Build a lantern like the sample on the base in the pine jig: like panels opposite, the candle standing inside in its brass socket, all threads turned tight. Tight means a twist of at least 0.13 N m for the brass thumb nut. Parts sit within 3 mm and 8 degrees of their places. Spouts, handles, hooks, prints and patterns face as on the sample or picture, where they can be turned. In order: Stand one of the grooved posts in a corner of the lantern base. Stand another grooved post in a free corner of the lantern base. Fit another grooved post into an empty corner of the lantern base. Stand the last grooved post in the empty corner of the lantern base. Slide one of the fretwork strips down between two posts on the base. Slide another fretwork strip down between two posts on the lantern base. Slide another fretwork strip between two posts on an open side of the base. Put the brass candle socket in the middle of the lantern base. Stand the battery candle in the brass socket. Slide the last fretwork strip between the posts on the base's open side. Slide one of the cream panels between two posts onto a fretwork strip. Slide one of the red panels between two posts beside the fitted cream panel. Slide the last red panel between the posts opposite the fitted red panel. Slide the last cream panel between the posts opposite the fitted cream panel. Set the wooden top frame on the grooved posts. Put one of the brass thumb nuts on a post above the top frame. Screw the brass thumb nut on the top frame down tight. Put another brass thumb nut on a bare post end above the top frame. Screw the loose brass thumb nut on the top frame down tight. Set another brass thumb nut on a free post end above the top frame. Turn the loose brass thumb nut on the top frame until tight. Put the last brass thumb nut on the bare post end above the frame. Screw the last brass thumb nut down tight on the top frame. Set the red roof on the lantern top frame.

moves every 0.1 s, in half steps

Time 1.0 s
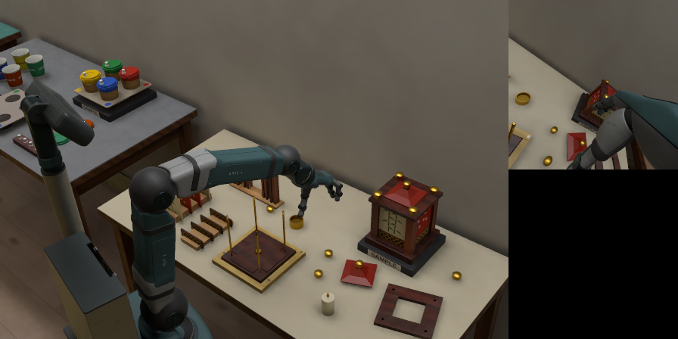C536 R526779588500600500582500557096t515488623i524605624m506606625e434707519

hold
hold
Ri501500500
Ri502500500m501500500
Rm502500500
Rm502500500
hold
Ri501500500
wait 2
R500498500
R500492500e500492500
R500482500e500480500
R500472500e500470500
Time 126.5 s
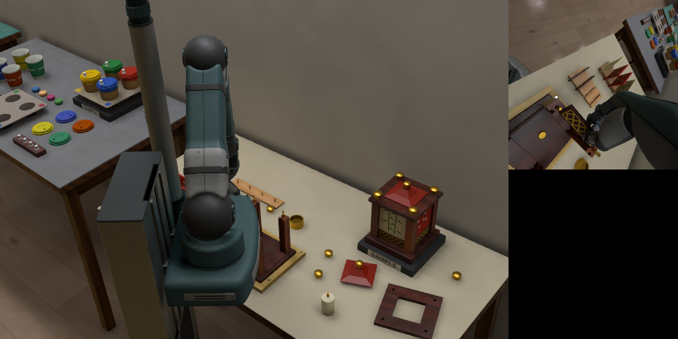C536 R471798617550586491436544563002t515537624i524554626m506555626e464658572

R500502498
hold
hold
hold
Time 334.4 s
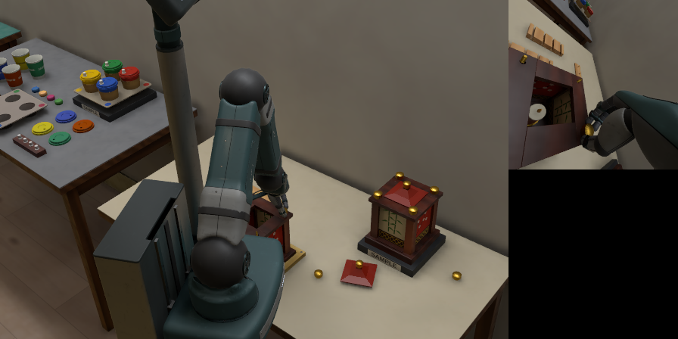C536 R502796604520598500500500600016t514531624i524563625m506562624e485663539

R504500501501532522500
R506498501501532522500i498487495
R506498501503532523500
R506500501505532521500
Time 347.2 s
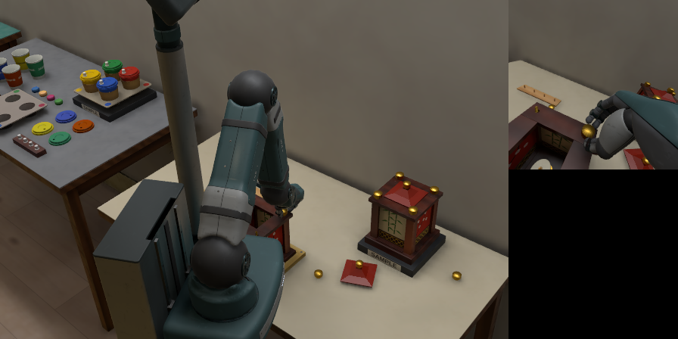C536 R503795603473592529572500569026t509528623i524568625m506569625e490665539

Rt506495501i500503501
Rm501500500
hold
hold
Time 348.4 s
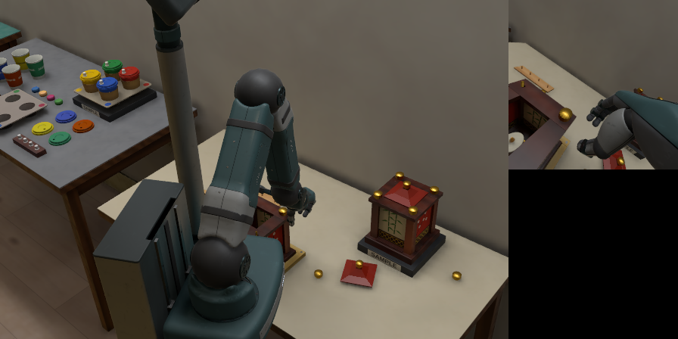C536 R514797593486598514562498578036t515522625i524572626m507572625e493662535

R556566448481480477500
R549574455483482479500
R539584465488486486500
R528592474491492491500
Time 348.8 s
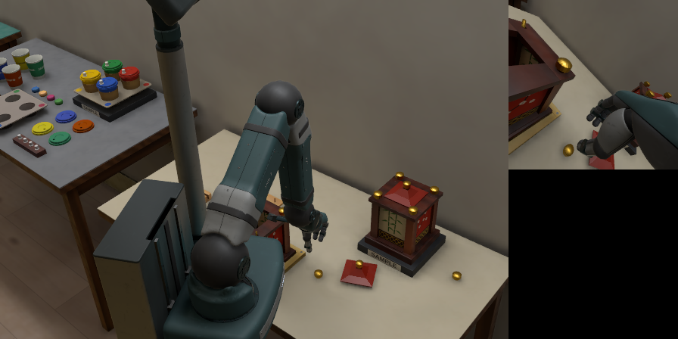C536 R523813584498600502553499585036t515522625i524572626m507572625e503672541

R516592484495494493500
R509584491
R505562495
R503538496498500500500
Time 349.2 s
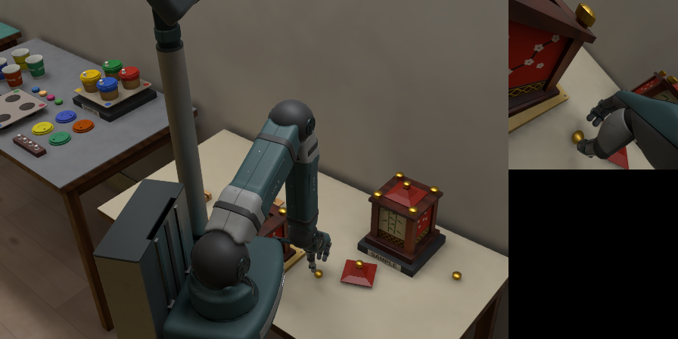C536 R525829582500600500551500586036t515522625i524572626m507572625e509688548

R500518498
R500506500
hold
hold
hold
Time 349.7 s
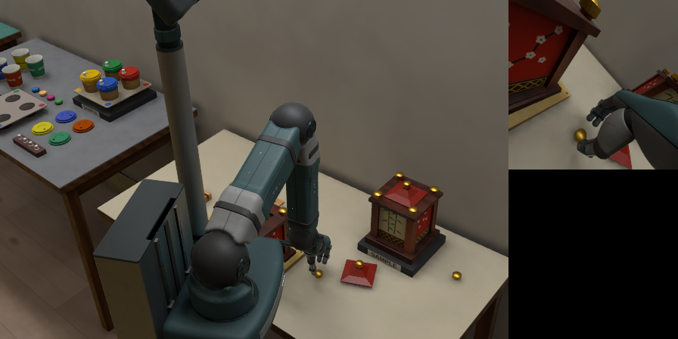C536 R525830582500600500551500586036t515522625i524572626m507572625e510690548

R500510500
R500520498
R500528498
R500530500
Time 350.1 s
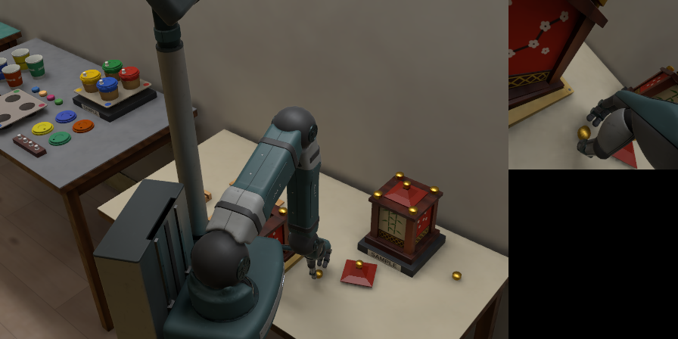C536 R525834582500600500551500586036t515522625i524572626m507572625e511693550

R500524500
R498514500
R500506500
hold
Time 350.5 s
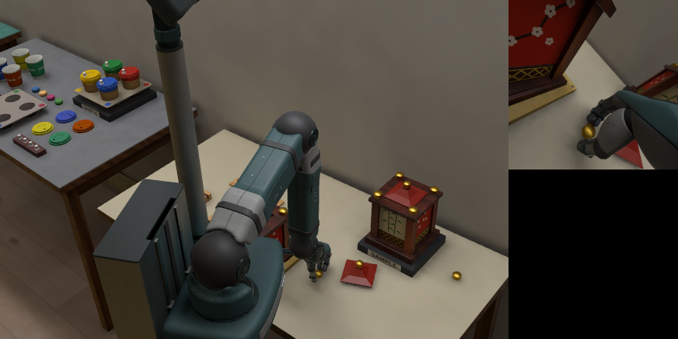C536 R525838582500600500551500586036t515522625i524572626m507572625e511697551

hold
Rt500507500i500493500m500494500
Rt500513500i500487500m500488500
Rt500509500i500491500m500491500
Rt500506498i499497499m500498499
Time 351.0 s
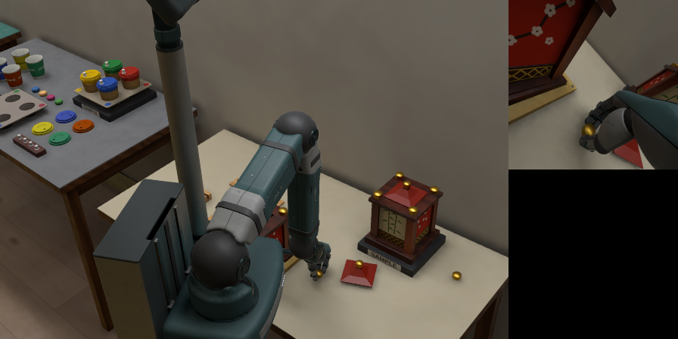C536 R525838582500600500551500586019t515529625i524563626m507564626e511697551

Rt500506498i499498499m499499499
Rt500508498i499496499m499497499
hold
Rm500496499
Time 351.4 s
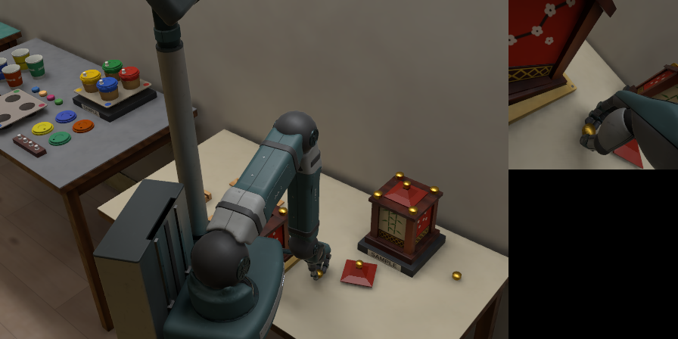C536 R525838582500600500551500586018t515531625i524564626m506564626e511697551

hold
R500496500
R500480500
R498458500
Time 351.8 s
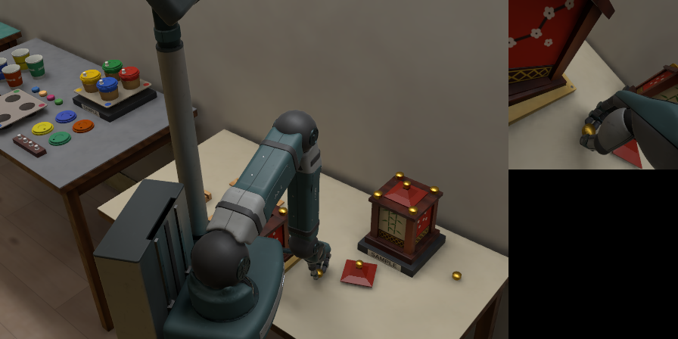C536 R525836582500600500551500586018t515531625i524563626m506564625e511696550

R498428500
R500408498
R500400500
R500400500500500500500
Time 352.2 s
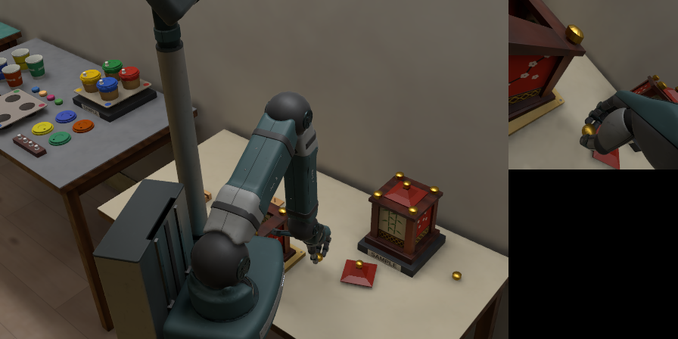C536 R525819582500600500551500586018t515530625i524563626m506564625e507679544

R500400500
R500398500
R500402500
R500410500
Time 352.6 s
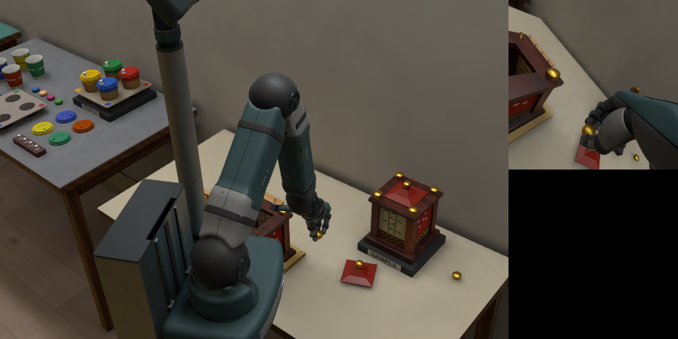C536 R525797582500600500551500586018t515531625i524563626m506564625e500661531

R500432500
R500456500
R500480500
hold
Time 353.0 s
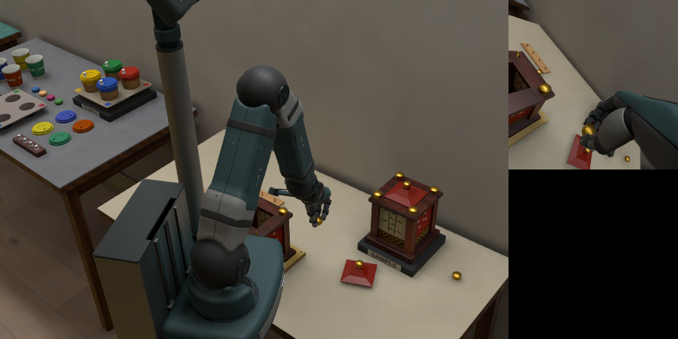C536 R525787582500600500551500586018t515531625i524563626m506564625e495654524

R500500500
hold
B500500501
B500500510
B500500525
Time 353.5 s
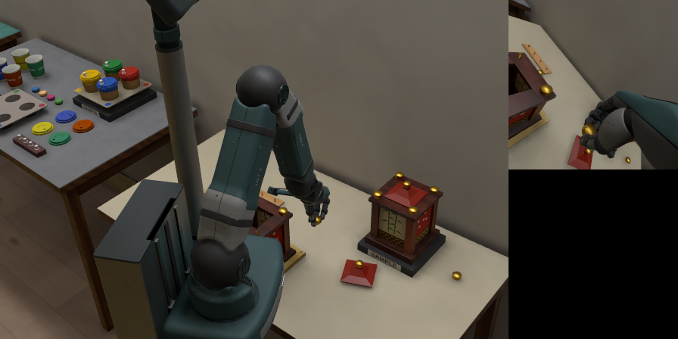C536 R524787583500600500549500587018t515531625i524563626m506564625e495654524

B500500535
R498500502 B500500531
B499500516
R502500498 B491500504
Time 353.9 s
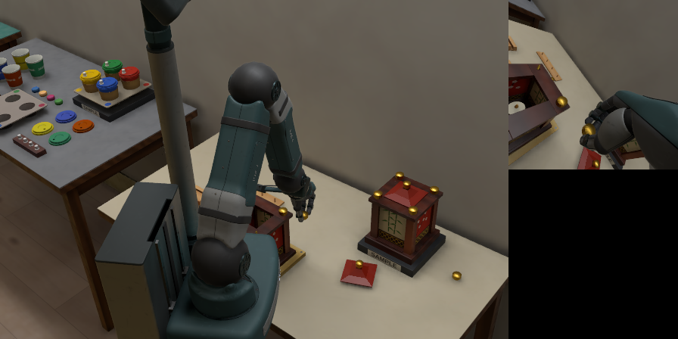C536 R516787588500600500543500590018t515531625i524563626m506564625e491654527

B476500499
B461500499
B450500499
B446500500
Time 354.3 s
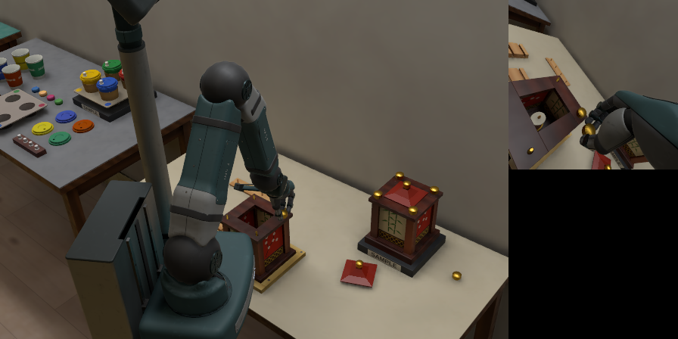C536 R499787591500600500543500590018t515531625i524563626m506564625e478654530

B449500500
R500498498 B460500500
B474500500
R504500499
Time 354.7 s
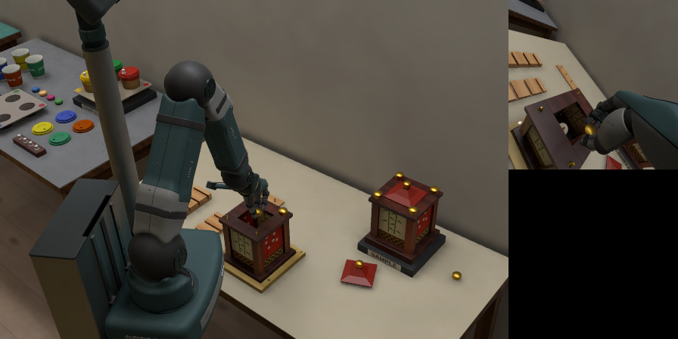C536 R484787594500600500543500590018t515531625i524563626m506564625e460654533

hold
hold
hold
hold
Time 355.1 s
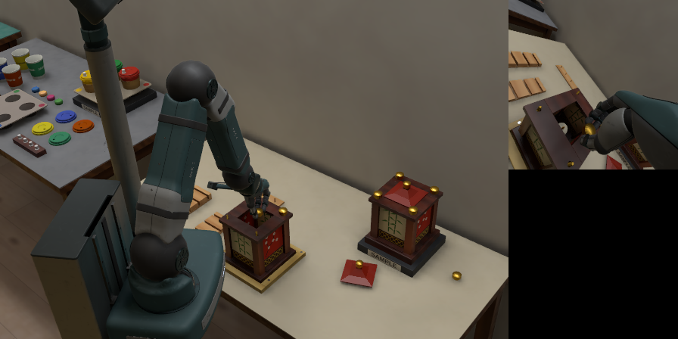C536 R485787594500600500543500590018t515531625i524563626m506564625e460654533

hold
Rt499506499
hold
hold
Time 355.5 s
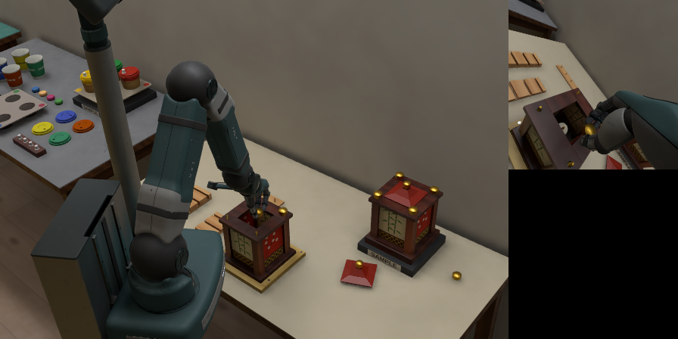C536 R485787594500600500543500590018t514530625i524563626m506564625e460654533

hold
R497500522500498500500
R495498548500494500500
R491498575500492500500
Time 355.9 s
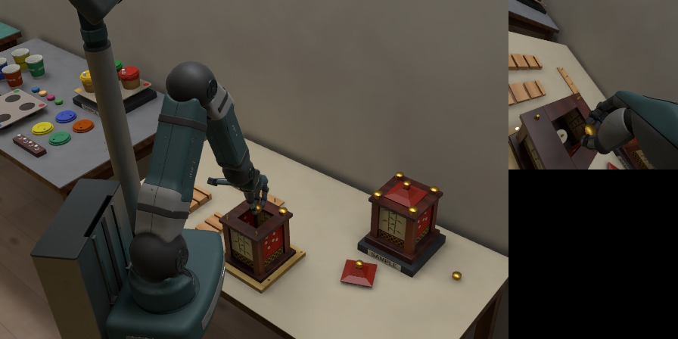C536 R484787599500600500541500591018t514530625i524563626m506564625e460655535

R488498593500490500500
R486500595502490500500
R487500587502492500500
R491510563502494500500
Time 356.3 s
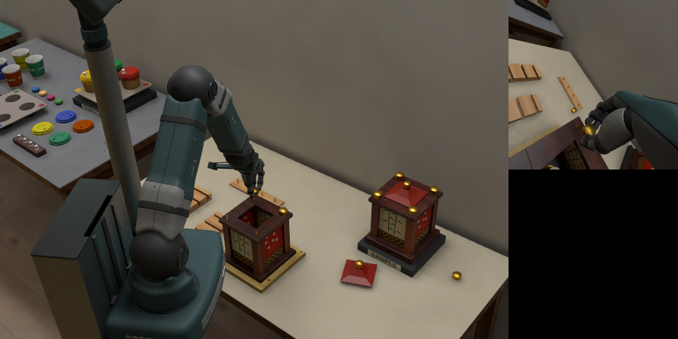C536 R482787620500600500535500594018t514530625i524563626m506564625e459661543

R495522538
R495522518t501507498
R497514506
R498506500
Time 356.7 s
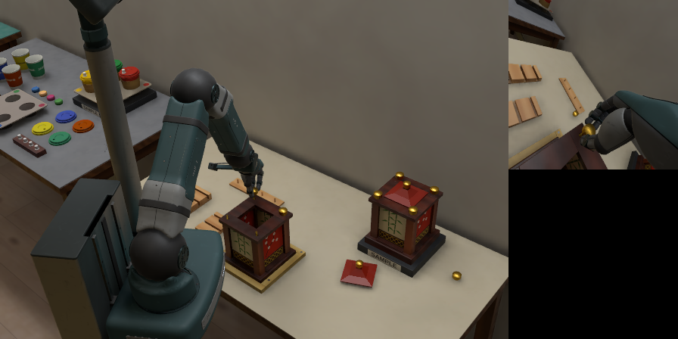C536 R482791623499600500534500594018t514530625i524563626m506564625e459666548

R500502498
hold
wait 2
R500502500500498500500
R500504502
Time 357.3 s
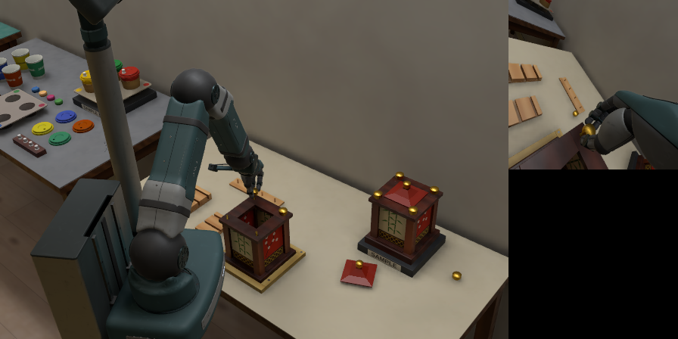C536 R482792623500600500533500594018t514530625i524563626m506564625e459666548

R500506502498498500500
R500506500
R500510498
R500514498
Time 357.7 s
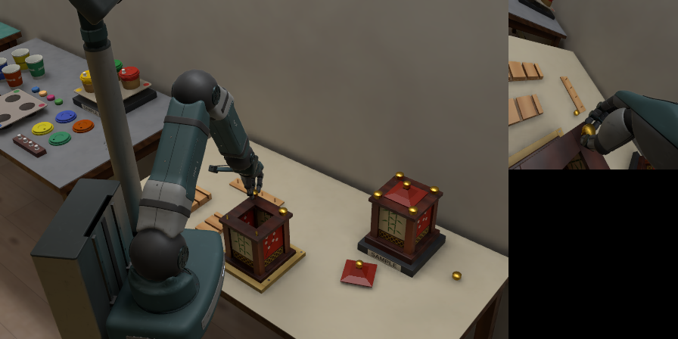C536 R482793623500600499533500594018t514530625i524563626m506564625e460667549

R500514498
R500510500
hold
hold
R500502500
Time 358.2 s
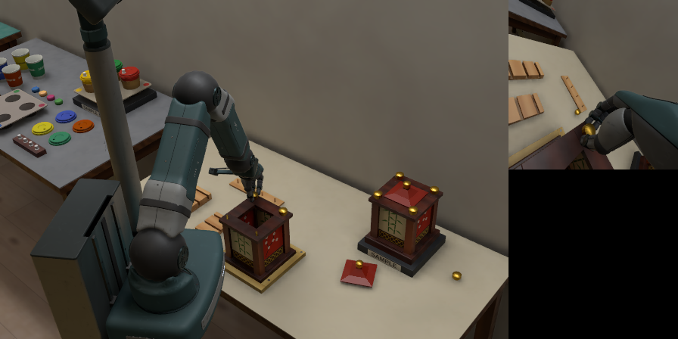C536 R481795623500600500533500594018t515530625i524563626m506563625e460669550

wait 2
Rt500503499i500498499m500499499
Rt500499500i500499500m500499500
Rt500498500i500502500m500502500
Rt500496500i500505500m500504500
Rt500490500i500511500m500511500
Rt500492500m500508500
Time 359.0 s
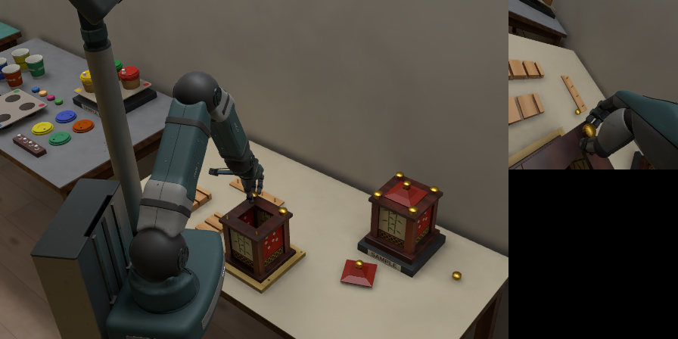C536 R481796623500600499533501594033t515523625i524571626m506571625e460669550

Ri500505500
Rt500499500
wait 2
R497496510
R490492529502496500500
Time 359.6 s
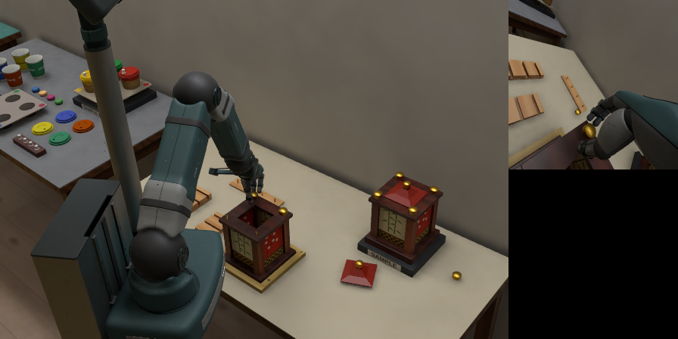C536 R481796623500600500533501594038t514520625i524574626m506573625e460669550

R488492539
R495496538500496500500
R505496533
R514498528500500500500t499505499
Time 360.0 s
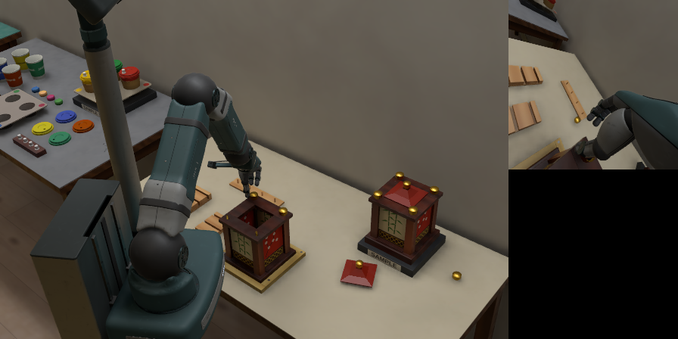C536 R480794631500600500530500595041t517517625i524574626m506573625e459671552

R521500519500502500500
R527500510500504500500t496504499
R528500500500504500500t495501499
R528500490500506500500
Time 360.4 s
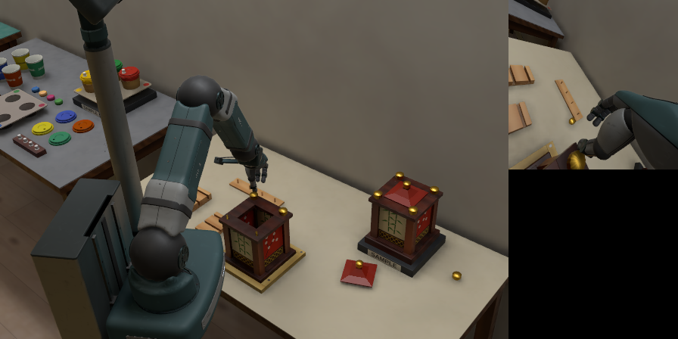C536 R485794634500600500533500594035t515523624i524574626m506573625e461673553

R523500479t500498500
R514500474500504500500
R502498472t501498501
R492500473
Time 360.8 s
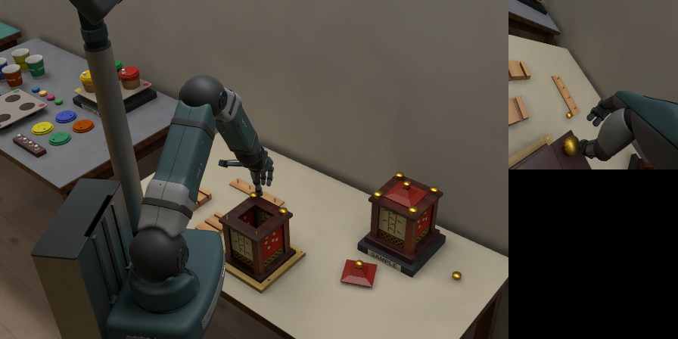C536 R488794629500600500536500593036t514523624i524574626m506573625e463671551

R483500477500498500500
R474500484500496500500t503497501
R470500496500494500500
R471500508500494500500t505499500
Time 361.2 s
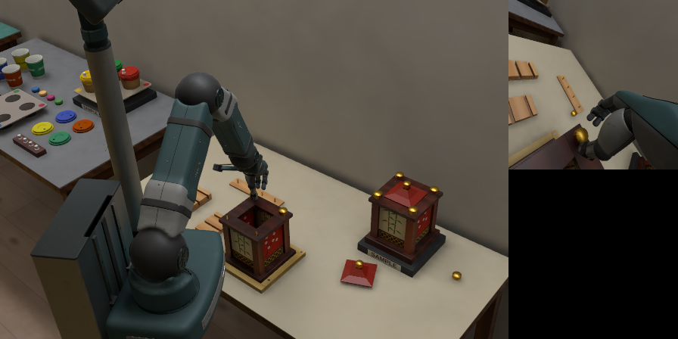C536 R485794626500600500534500594039t512519625i524574626m506573625e461669550

R475500519500494500500t505502500
R484500528
R493500531t502506499
R504500529t500507499
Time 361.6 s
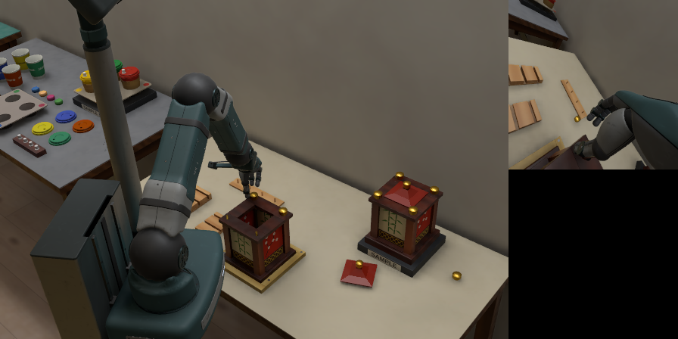C536 R480794631500600500531500595041t519517625i524574626m506573625e459671552

R515500524t498506499
R524500516500502500500t497504499
R527500506502504500500t496502500
R529500494502506500500t498499500
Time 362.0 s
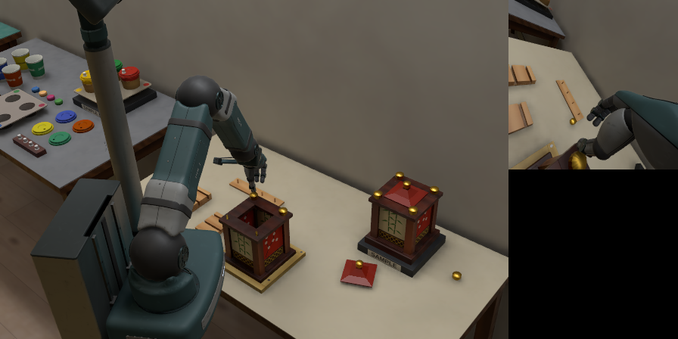C536 R484795634500600500532500595035t517523624i524574626m506573625e461673554

R531500484500506500500
R534500477500508500500t499498500
R523500465
R501498452
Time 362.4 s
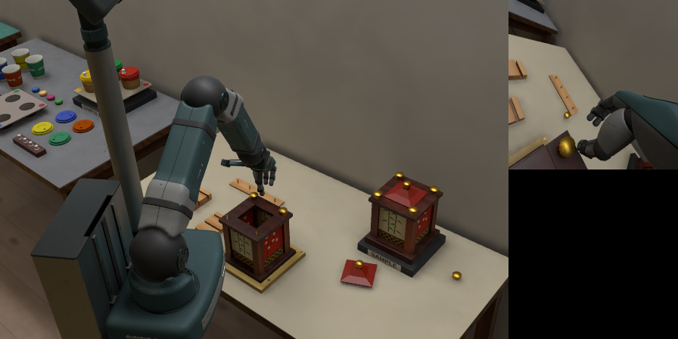C536 R491795630500600500537500593037t515521624i524574626m506573625e464672552

R474498456500498500500
R451500477500494500500
R452500493500492500500
hold
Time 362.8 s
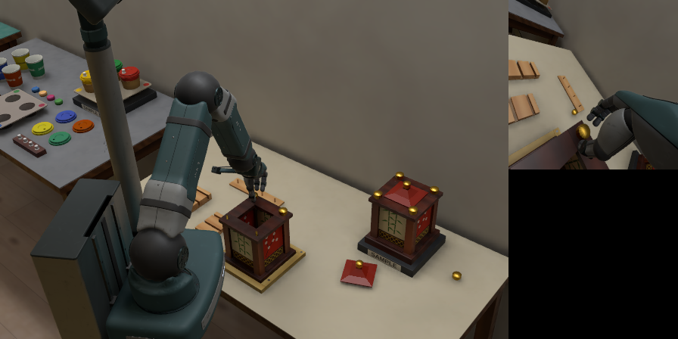C536 R483795624500600500534500594037t515521624i524574626m506573625e460668550

hold
hold
R515500508500502500500
R528500514500504500500
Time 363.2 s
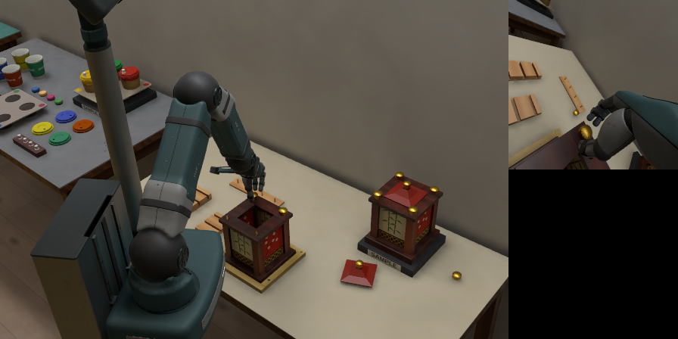C536 R483795624500600500534500594037t515521624i524574626m506573625e461669550

R512500512
R487500508500498500500
R472500510500494500500t501501500
R474500514500494500500t503502500
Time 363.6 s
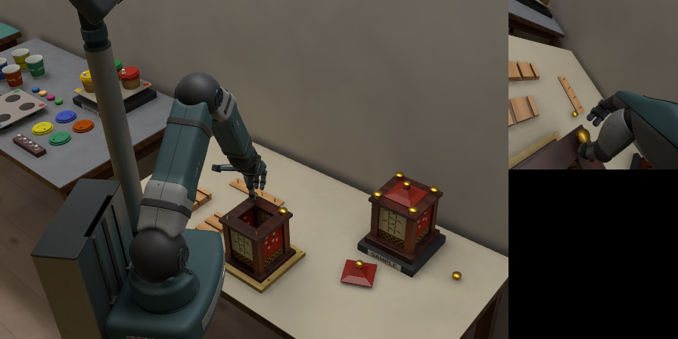C536 R483795626500600500533500594041t512517624i524574626m506573625e460670551

R483500522500496500500t504505500
R488500527500496500500t503506500
R491500535500496500500t501508500
R491500533500496500500t499508500
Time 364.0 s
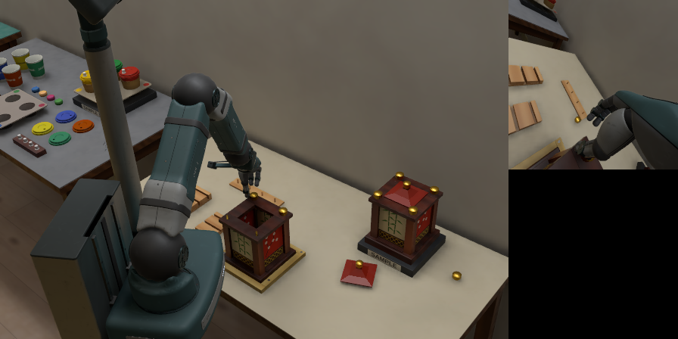C536 R480795632500600500530500595039t517520625i524574626m506573625e459672553

R486500500t499504500
R485498463t498499500
R507498449502504500500
R531500454502508500500t499497500
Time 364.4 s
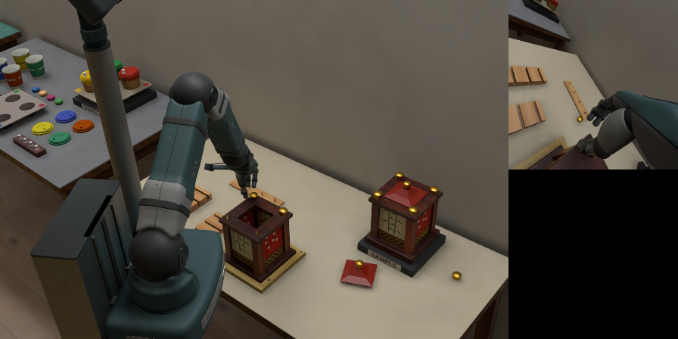C536 R478795629500600500529500596036t516523625i524574626m506573625e458669551

R528500472500506500500
hold
hold
hold
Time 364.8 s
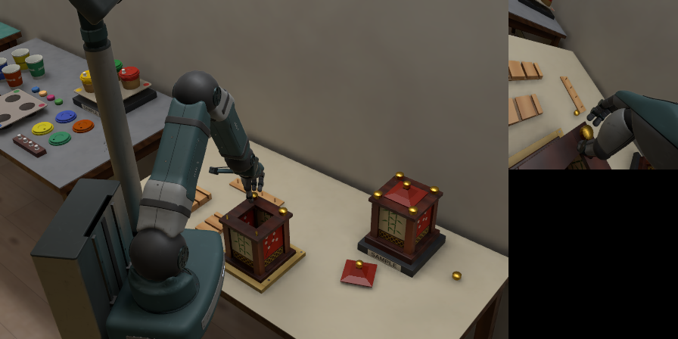C536 R482795624500600500533500594038t515520625i524574626m506573625e460668550

R498504498496482487500t500502500i500498500
R494506497494462473500t500506499i500496499m500498499
R492504497495452467500t500501500i500498500m501500500
R492502497497452465500t500506499i500497500m500497500
